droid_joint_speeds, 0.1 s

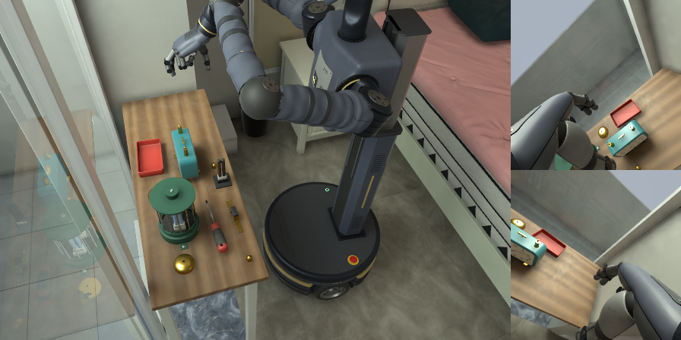R joints 79 68 -51 134 74 -95 58, 432 -253 286, 0 0 -100, 100 3 0, 84, tips 15 -2 124, 24 98 125, 6 96 125, -10 40 67, -21 39 60. L joints 115 13 -82 95 78 -96 81, 507 -40 372, 0 0 -100, -100 1 0, 84, tips 15 2 124, 24 -98 125, 6 -96 125, -10 -40 66, -21 -39 60. Torso joints 666. Base. Camera 517 990 1124, -13 -63 -77, -98 18 1

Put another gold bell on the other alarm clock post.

[-0.07, -0.64, -0.24, -0.27, -0.39, 0.03, 0.00, 0.14, 0.000, 0.000, 0.000, 0.000, 0.024, 0.001, 0.010, -0.004, 0.000, 0.000, 0.000, 0.000, 0.000, 0.000, 0.000, -0.21, 0.62, -0.02, 0.47, -0.16, 0.17, -0.30, 0.14, 0.000, 0.000, 0.000, 0.000, -0.024, 0.001, 0.000, 0.014, 0.000, 0.000, 0.000, 0.000, 0.000, 0.000, 0.000, 0.000, 0.000, 0.000, 0.00]
